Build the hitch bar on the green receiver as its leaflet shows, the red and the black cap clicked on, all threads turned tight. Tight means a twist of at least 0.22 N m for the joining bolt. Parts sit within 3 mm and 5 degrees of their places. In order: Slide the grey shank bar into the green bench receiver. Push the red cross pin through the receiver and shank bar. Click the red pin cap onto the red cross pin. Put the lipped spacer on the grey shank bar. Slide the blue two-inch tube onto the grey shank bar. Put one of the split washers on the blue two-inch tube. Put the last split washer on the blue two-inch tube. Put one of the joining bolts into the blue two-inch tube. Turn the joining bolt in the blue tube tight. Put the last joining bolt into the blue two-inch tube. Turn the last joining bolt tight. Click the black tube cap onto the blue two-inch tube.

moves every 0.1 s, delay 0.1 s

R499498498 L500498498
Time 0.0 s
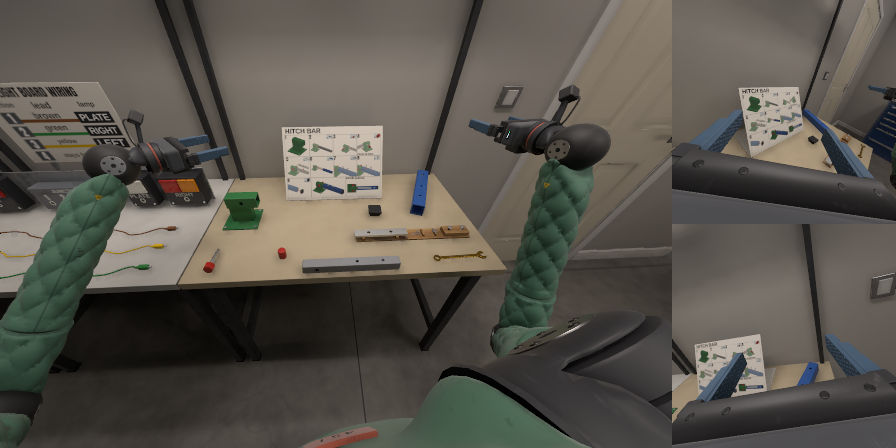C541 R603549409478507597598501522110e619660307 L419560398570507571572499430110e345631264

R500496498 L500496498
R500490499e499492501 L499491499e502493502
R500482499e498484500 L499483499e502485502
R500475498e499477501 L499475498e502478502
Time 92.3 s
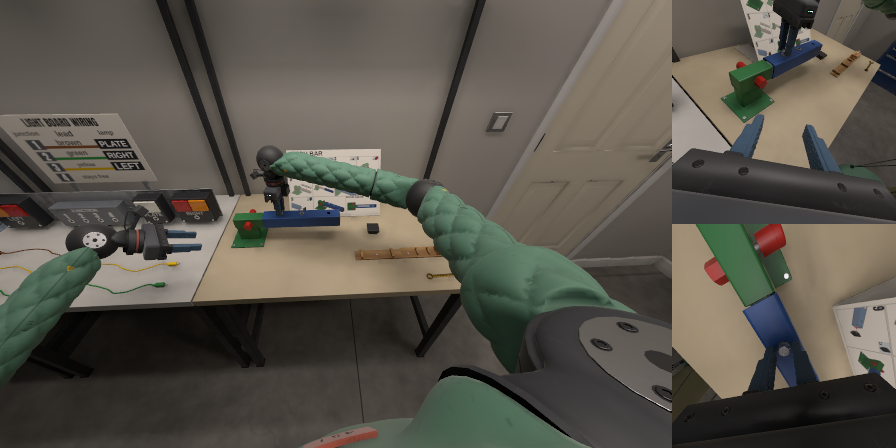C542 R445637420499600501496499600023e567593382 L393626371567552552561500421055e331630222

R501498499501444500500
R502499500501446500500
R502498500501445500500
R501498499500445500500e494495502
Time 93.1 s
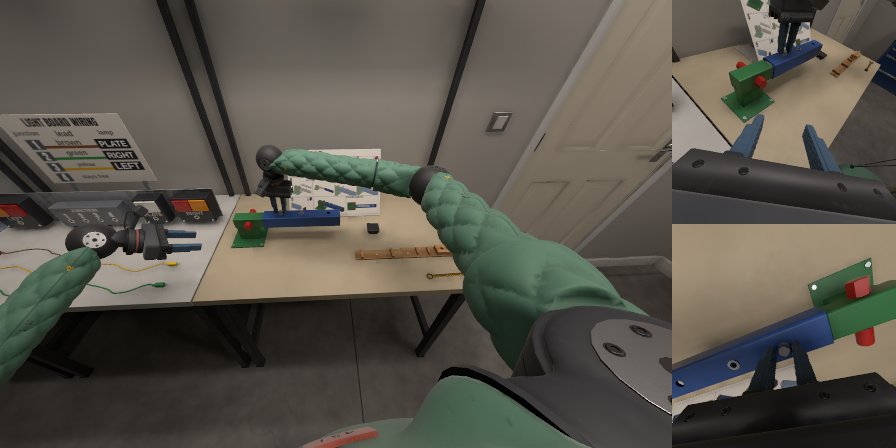C542 R446637420499600501401499489023e568584384 L393626371567552552561500421055e331630222

R501498500500446500500
R501499499501448500500
R501499499501454500500
R501498499501464500477
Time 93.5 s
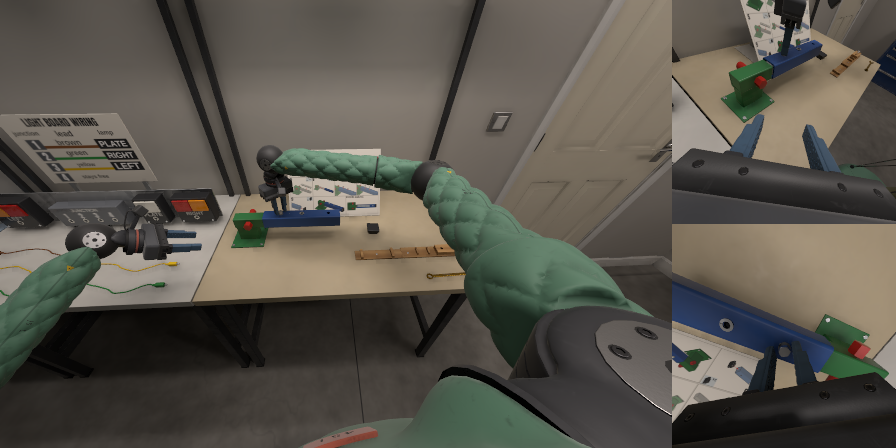C542 R446637420499600501435500424023e569580385 L393626371567552552561500421055e331630222

R501498499500482500500
hold
hold
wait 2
R501498499500523500500
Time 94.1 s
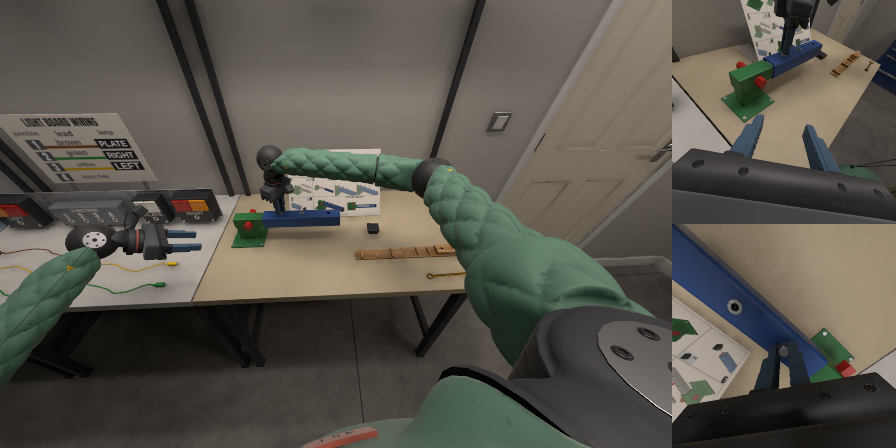C542 R445637420499600501448500415013e569580385 L393626371567552552561500421055e331630222

R501498499500546500500
R501498499499554501500
R501498499499554501500
R502498500499555501500
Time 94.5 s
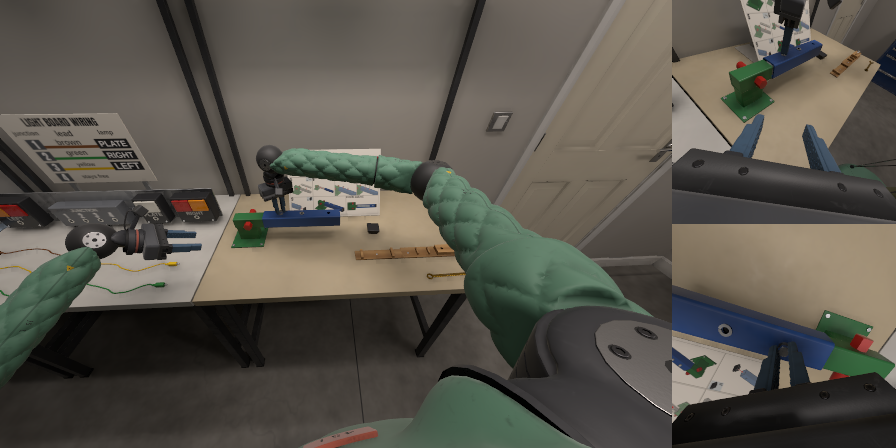C542 R445637420499600501408499462013e568583385 L393626371567552552561500421055e331630222

R502498500499555501500
R502498500500554500500e492515497
R502498500500554500500
R502498499499555501500
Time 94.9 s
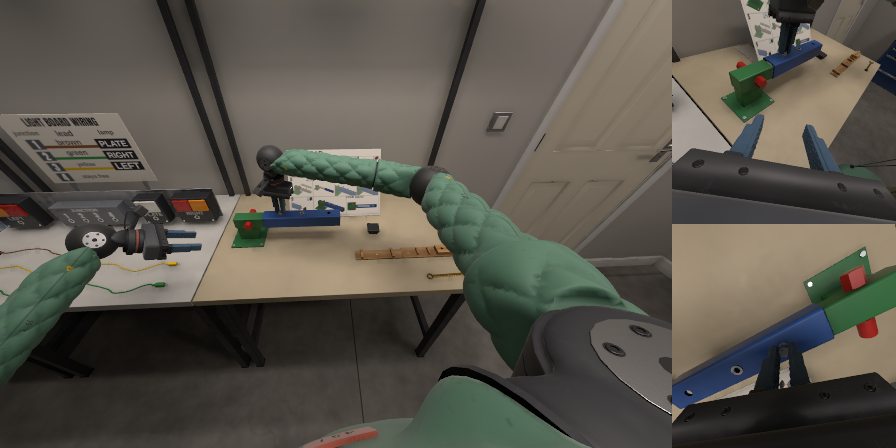C542 R446637420499600501409499541013e568588384 L393626371567552552561500421055e331630222

R502498499500555501500
R502498499500556501500
R502498499499554501500
R502498499499554500500
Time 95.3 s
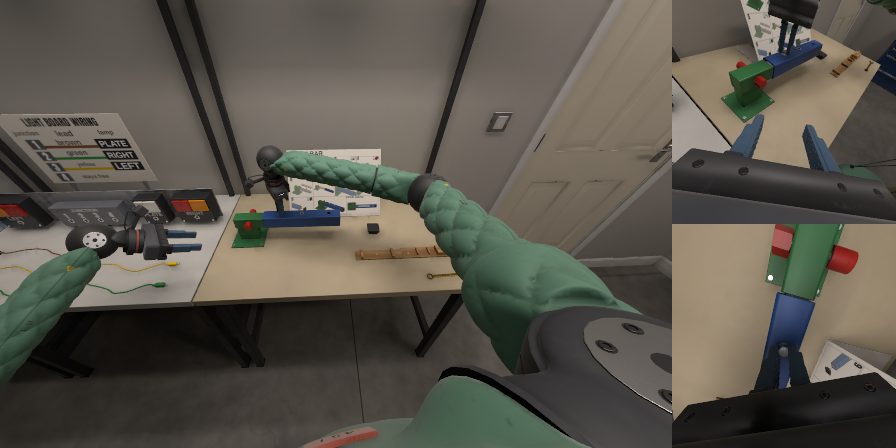C542 R446637420499600501468499595013e568592382 L393626370567552552561500421055e331630222

R502498499499555500500
R502498499499557500500
R502498499499558500500
R502498499499557500500
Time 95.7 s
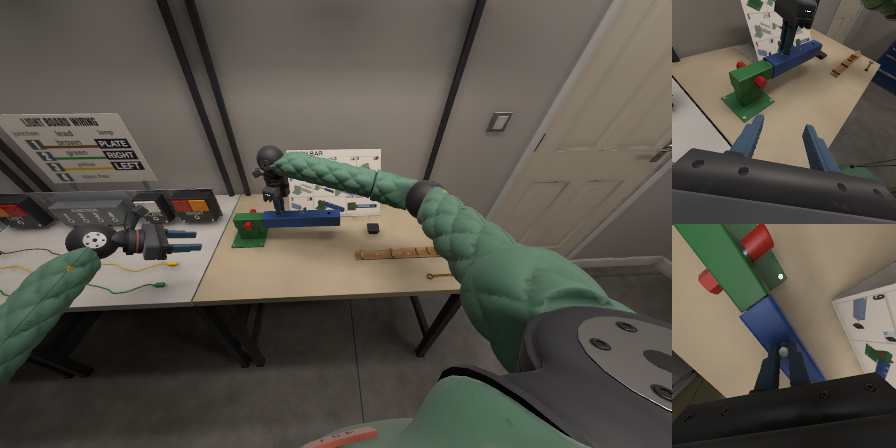C542 R446637420499600501548500588013e566597381 L393626370567552552561500421055e331630222

R502498499499557500500e489517495
R502498499499558501500
R502498499499558501500
R502498499499557500500
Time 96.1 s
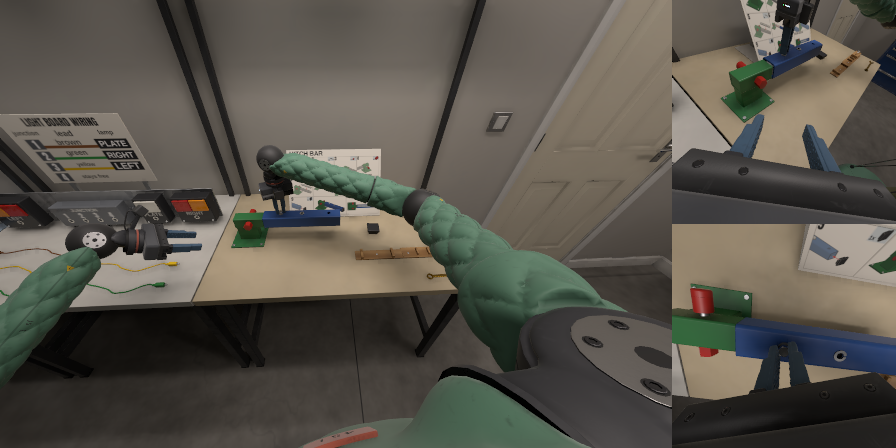C542 R446637420499600501598501521013e565604379 L393626370567552552561500421055e331630222

R502498499499557500500e486519493
R502498499499557500500
R502498499499556501500
R502498499499557501500
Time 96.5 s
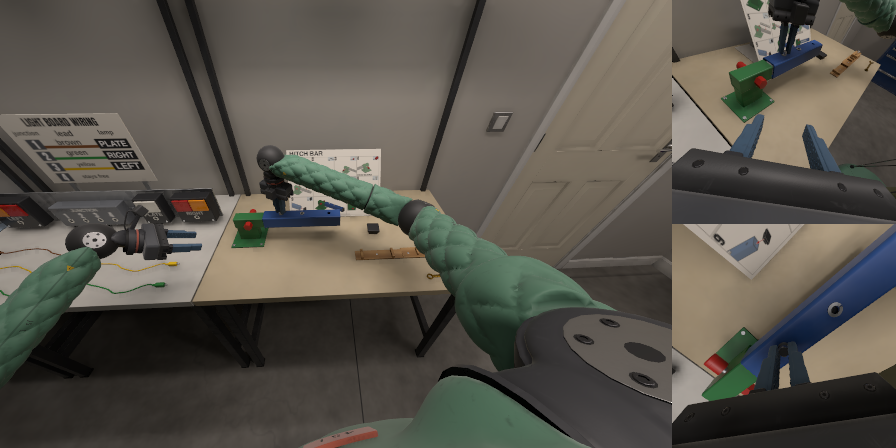C542 R446637420499600501581501441013e562611375 L393626370567552552561500421055e331630222

R502498499499551500510
R501498499500529500500
R501498499500510500500
R501499499
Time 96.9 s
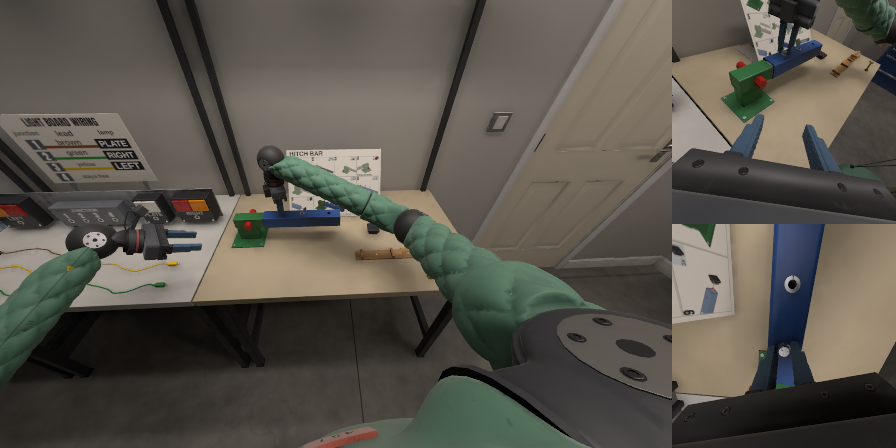C542 R446637420499600501535501406023e560616374 L393626371567552552561500421055e331630222

hold
hold
hold
hold
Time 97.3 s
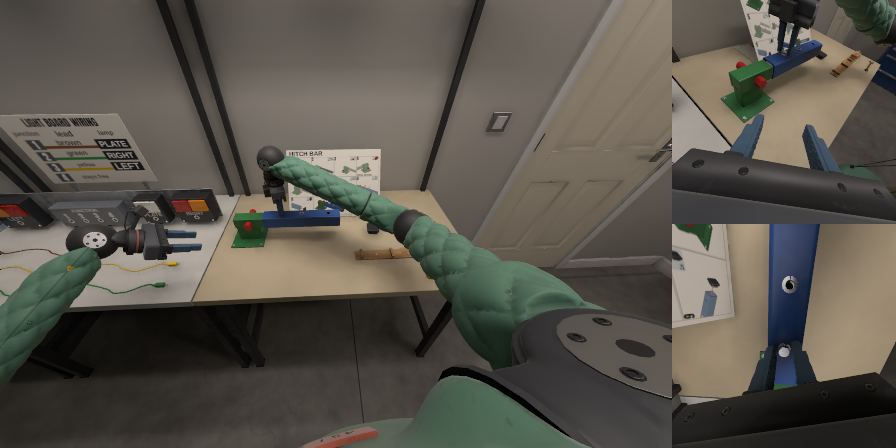C542 R446637420499600501535501406023e559616374 L393626371567552552561500421055e331630222

hold
R501498499500476500500
R501498499501453500500
R502498500501444500500e502484508
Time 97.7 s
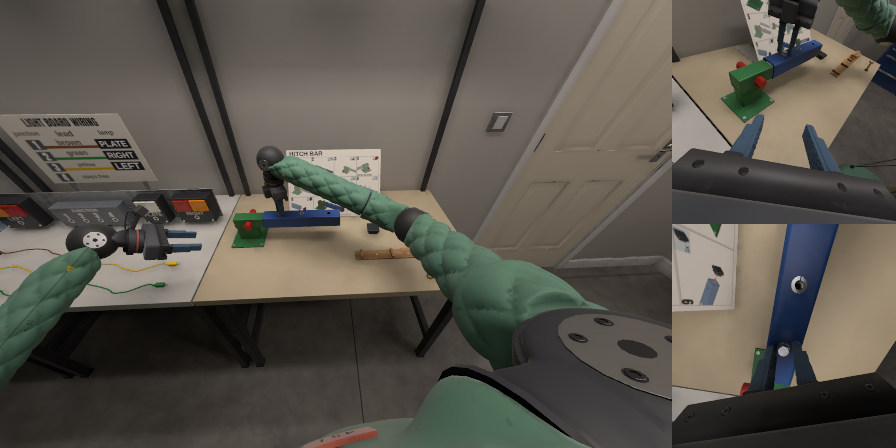C542 R445637420499600501564501423023e561612375 L393626371567552552561500421055e331630222

R502499499501442500500
R501498499501442500500
R501498500501443500500
R501498500500443500500
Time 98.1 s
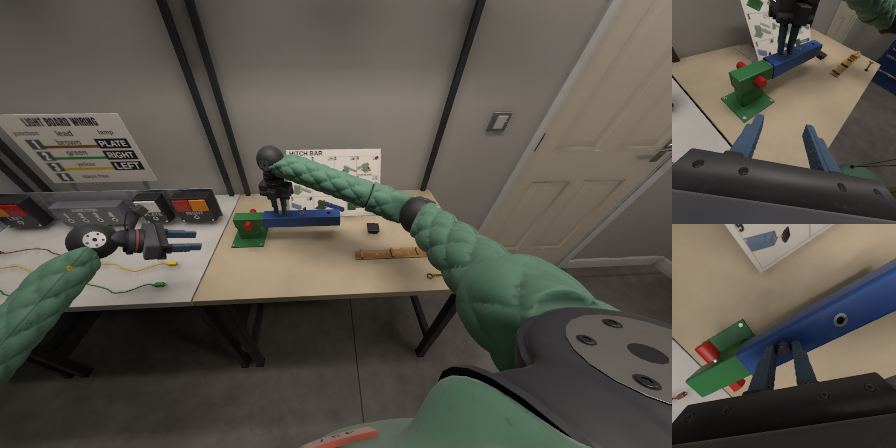C542 R445637420499600501600501498023e564605378 L393626371567552552561500421055e331630222

R502498499500443499500
R501498499501444500500
R501499499501442500500
R502498499500442500500
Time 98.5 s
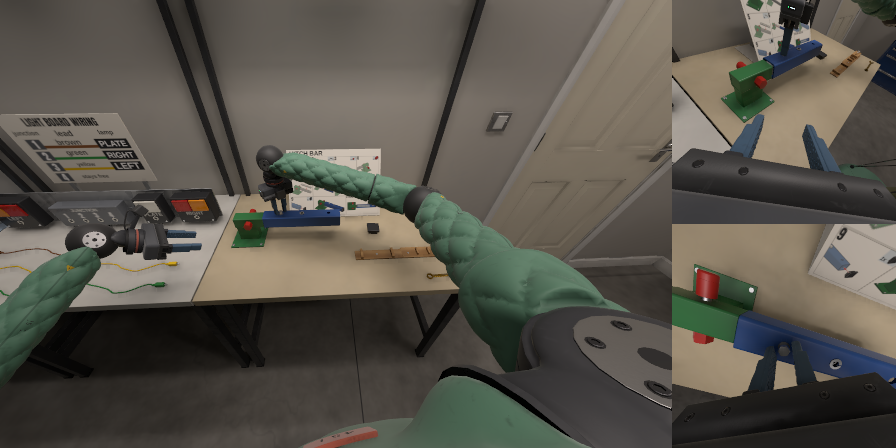C542 R445637420499600501567500574023e566597381 L393626371567552552561500421055e331630222

R502498500500443500500
R501498500501444500500
R501499499501444500500e495494502
R501498499500445500500
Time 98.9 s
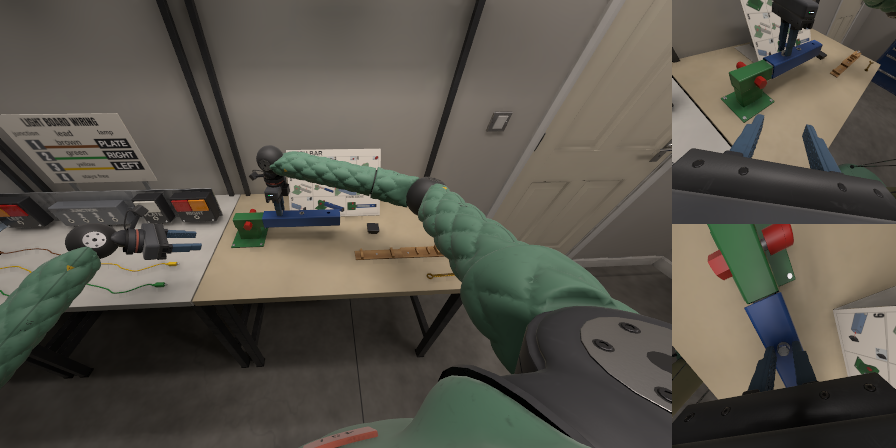C542 R446637420499600501490499600023e567592382 L393626371567552552561500421055e331630222

R501499499500444500500
R501498500501447500500
R502498499501446500500
R502498499500446500500
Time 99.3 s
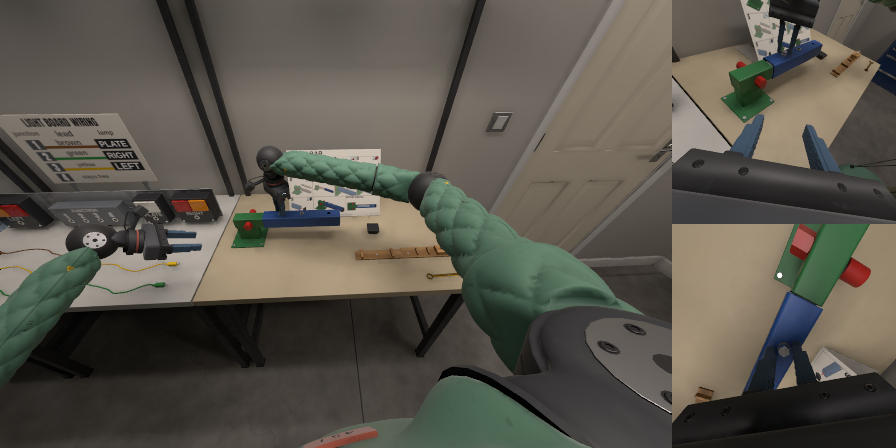C542 R445637420499600501420498560023e568588383 L393626371567552552561500421055e331630222

R501498500500445500500
R501498500501445500500
R501499499501445500500
R501499499501446499500
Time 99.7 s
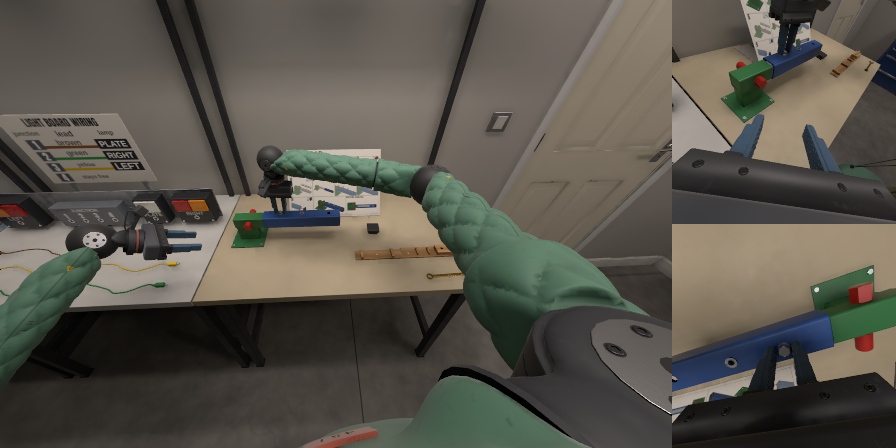C542 R446637420499600501401499484023e568584384 L393626371567552552561500421055e331630222

R501498499501447499500
R501498499500453500500
R502498499500465500477
R502498500500483500500
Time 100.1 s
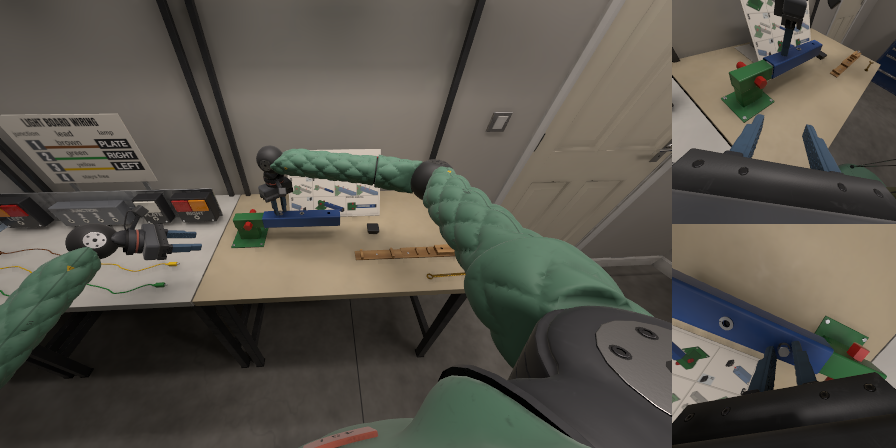C542 R446637420499600501433500426023e569580385 L393626371567552552561500421055e331630222

R501498500500495500500
hold
hold
hold
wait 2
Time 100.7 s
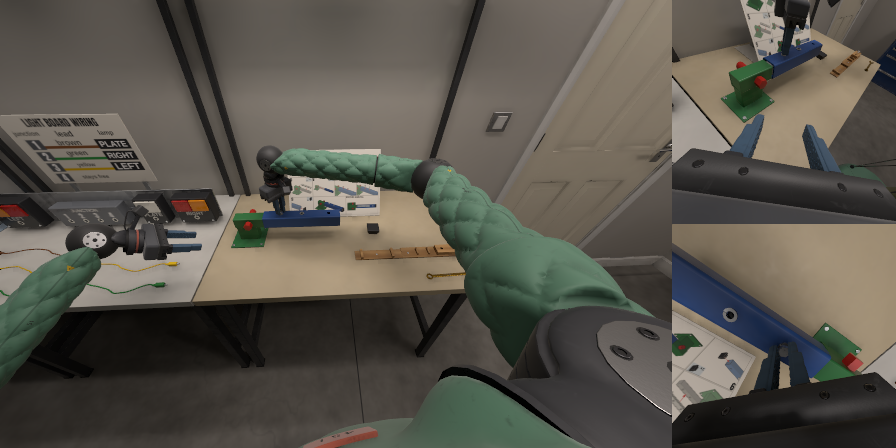C542 R446637420499600500437500423013e568580385 L393626371567552552561500421055e331630222

R501498500500523500500
R501499500500546501500
R501499500500555501500
R501498500500555501500
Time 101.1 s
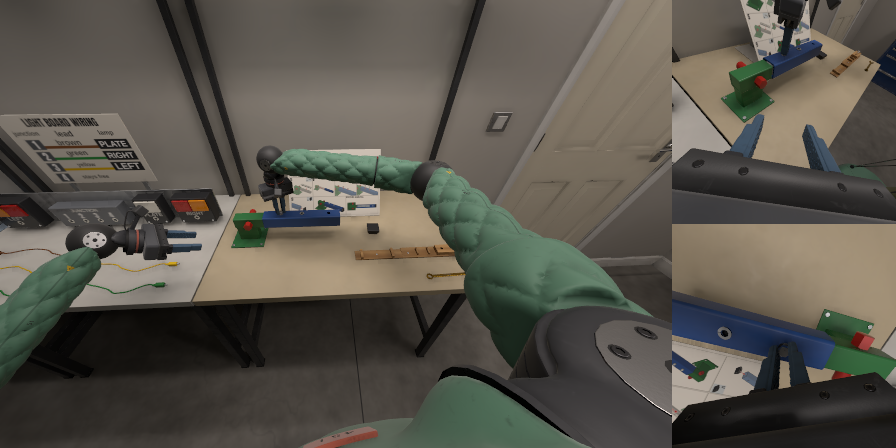C542 R446637420499600500406499465013e568582385 L393626371567552552561500421055e331630222

R501498500500555501500
R501498500500557501500e493516497
R502498500500555501500
R502498500499555501500
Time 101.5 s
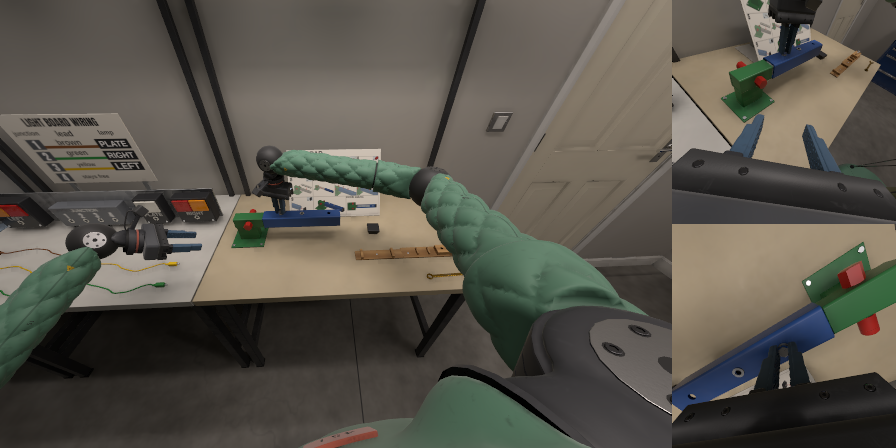C542 R445637420499600501411499545013e568587384 L393626371567552552561500421055e331630222

R502498500499555501500
R502498500500554500500
R502498500500556500500
R502498500500556501500
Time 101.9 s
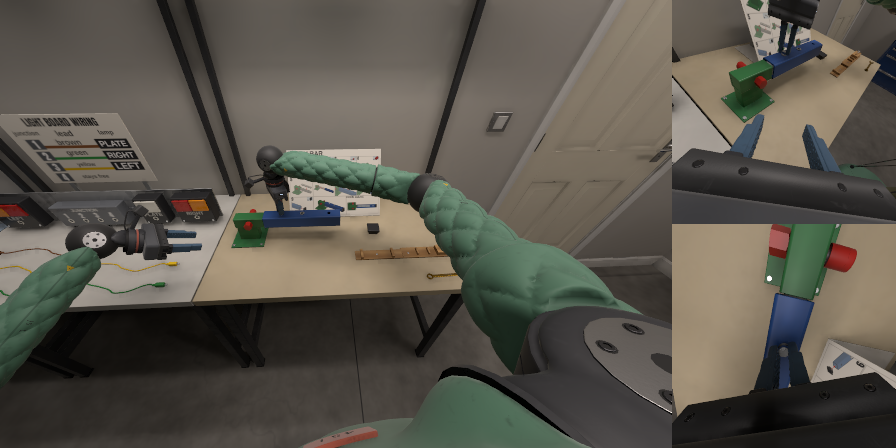C542 R445637420499600500471499596013e567591383 L393626371567552552561500421055e331630222

R502498499500555501500
R503498499499555500500
R502498499499556500500
R502498499499557500500
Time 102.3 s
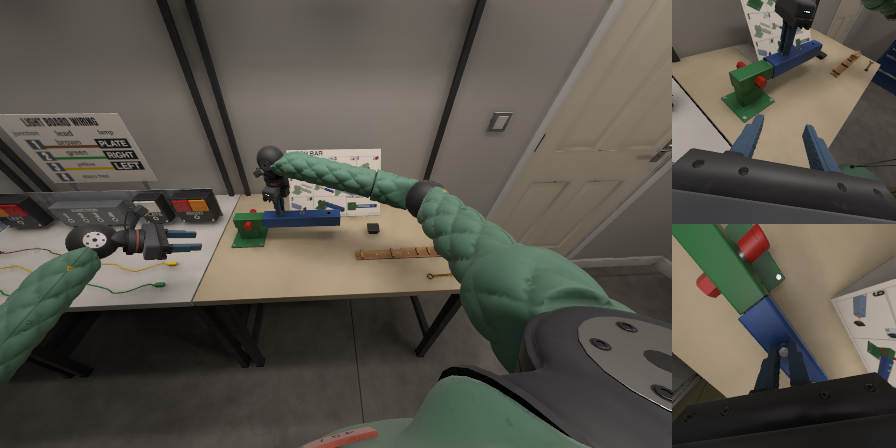C542 R446637420499600501551500586013e567596381 L393626370567552552561500421055e331630222

R502498499499557500500e489517495
R502498499499557500500
R502498499499558501500
R502498499499558501500
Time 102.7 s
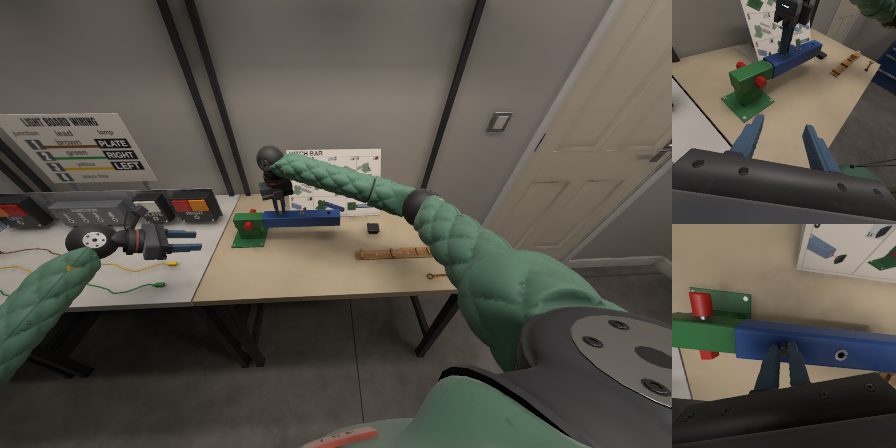C542 R446637420499600501598501518013e565603379 L393626370567552552561500421055e331630222

R502498499499557500500
R502498498499556500500e486519493
R502498498499558500500
R501498499499558501500
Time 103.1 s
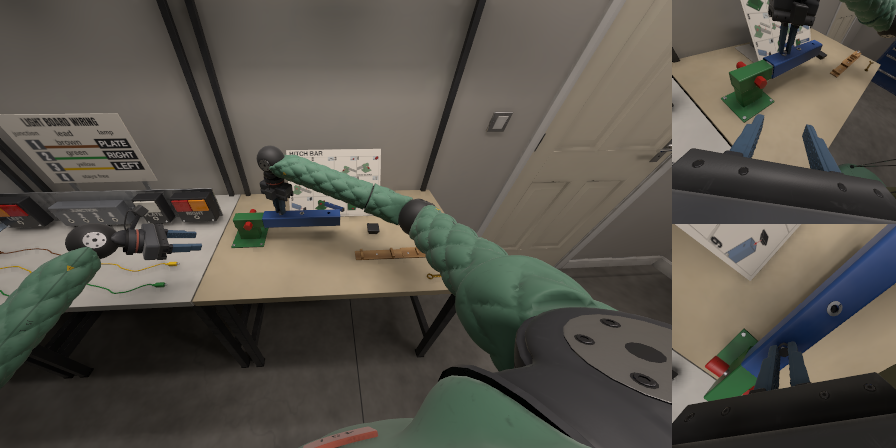C542 R446637420499600501578501438013e562610376 L393626370567552552561500421055e331630222

R501498499499558501500
R501498499499551501510
R501498499500529500500
hold
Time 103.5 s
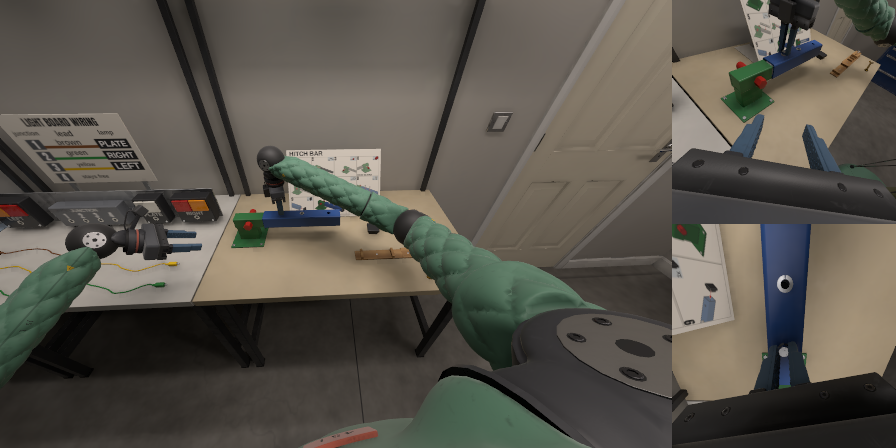C542 R446637420499600501522501402013e559616373 L393626371567552552561500421055e331630222

hold
hold
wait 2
R501499499500476500500
R501499499500453500500e501487506
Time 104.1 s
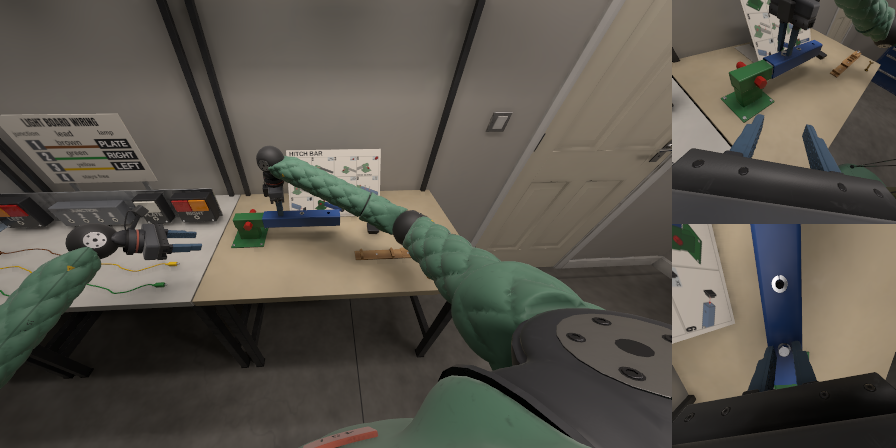C542 R445637420499600501525501403023e559615374 L393626371567552552561500421055e331630222

R502498500500444500500
R502498500501444500500
R502498499501442500500
R501498499500442500500
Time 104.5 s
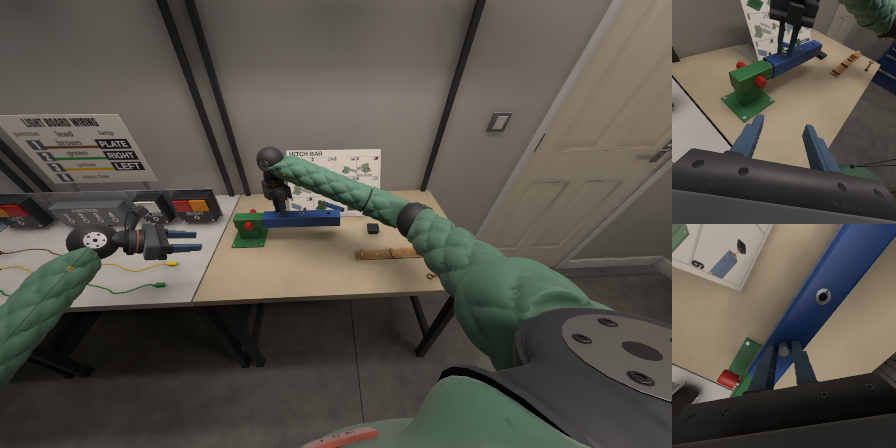C542 R446638420499600501588501453023e563607377 L393626371567552552561500421055e331630222

R501498500500443500500
R501498499501443500500
R501498499501443500500
R502499499501442500500e498490504
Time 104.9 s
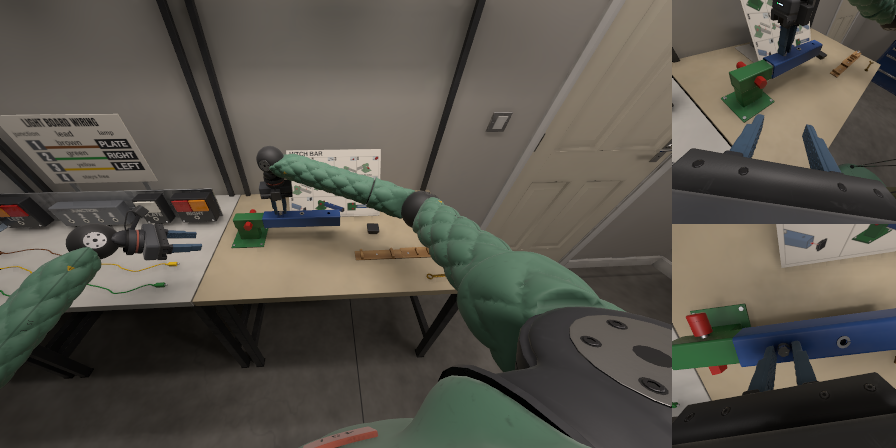C542 R445638420499600501593500536023e565600380 L393626371567552552561500421055e331630222

R502498500500442500500
R501499499500443500500
R501497500501444500500
R501498499501443500500
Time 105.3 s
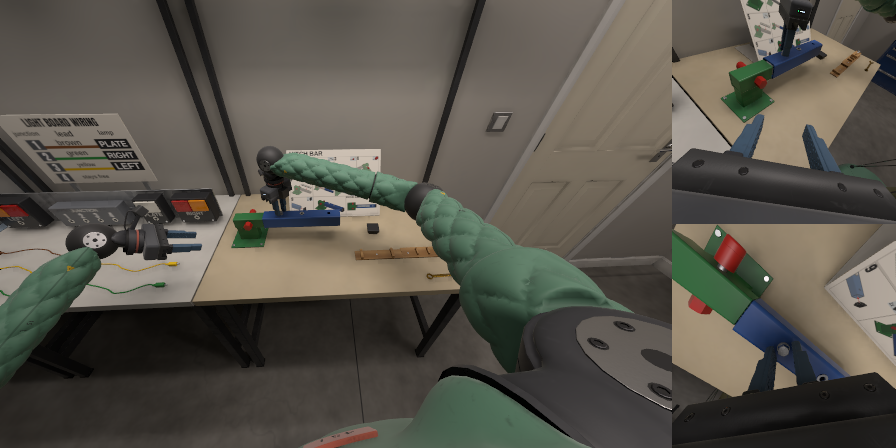C542 R445638420499600501535500594023e567594382 L393626371567552552561500421055e331630222

R501498499500445500500
R501498499500446500500
R502499499501445500500
R502498500501445500500
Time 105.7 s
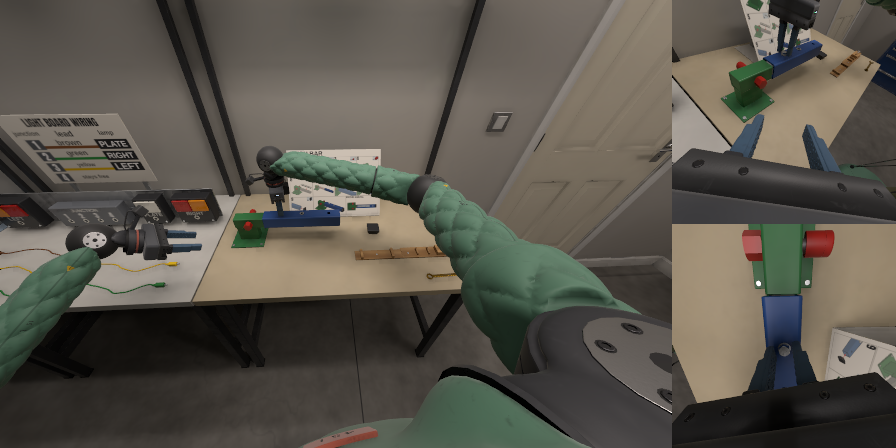C542 R445638420499600501455499589023e568589383 L393626371567552552561500421055e331630222

R501498500500445500500
R501499499500444499500
R501498499501446500500
R501498499501445500500
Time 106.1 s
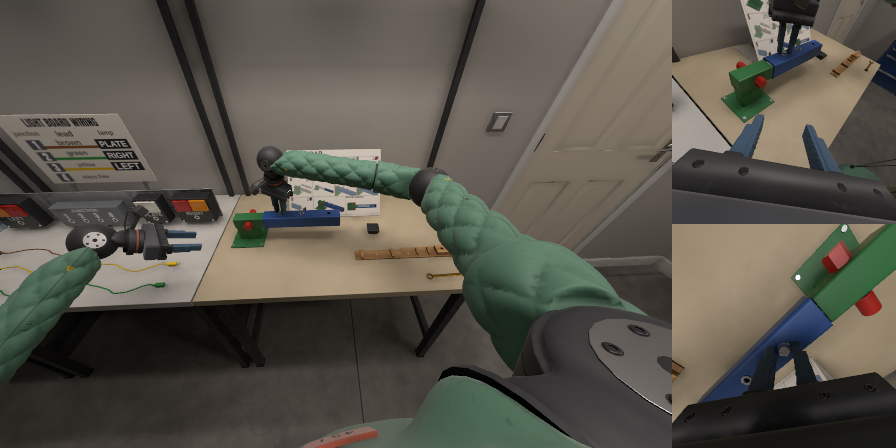C542 R445638420499600501404499528023e568585384 L393626371567552552561500421055e331630222

R502498500501446500500
R501498500501448500500
R501499499500454500500
R501499499500465499477
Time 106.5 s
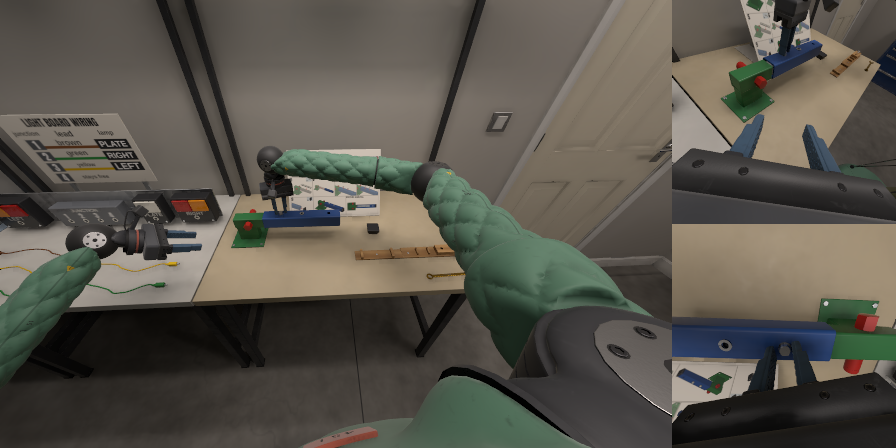C542 R445637420498600501412499452023e569581385 L393626371567552552561500421055e331630222

R501499499500483499500
R501498499500495500500
hold
hold
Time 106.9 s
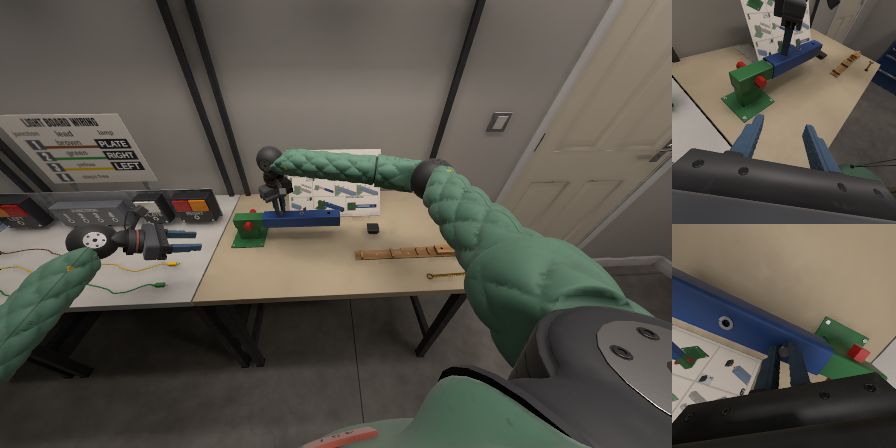C542 R445638420499600501426500433013e568580385 L393626371567552552561500421055e331630222

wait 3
R501498499500523500500e492509499
R502498499500546501500
R501498499500555501500
R502498499499554501500
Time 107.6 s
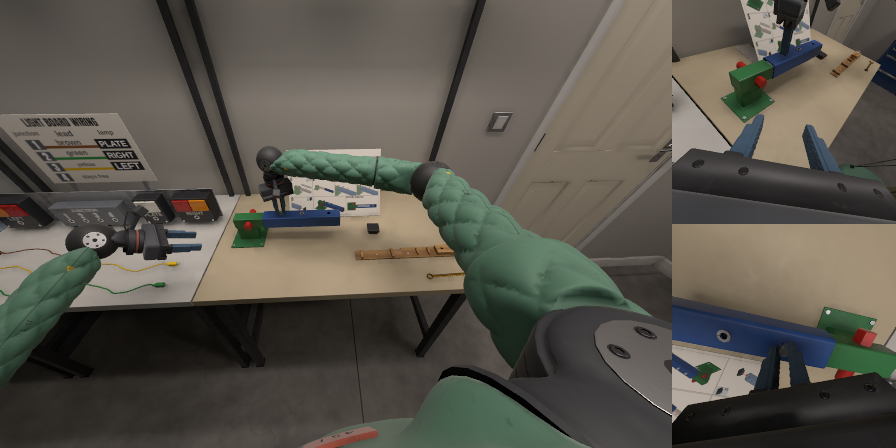C542 R446638420499600501405499470013e568583384 L393626371567552552561500421055e331630222

R501498499499555501500
R502498499499556501500
R502498499499555501500
R502498499499554501500
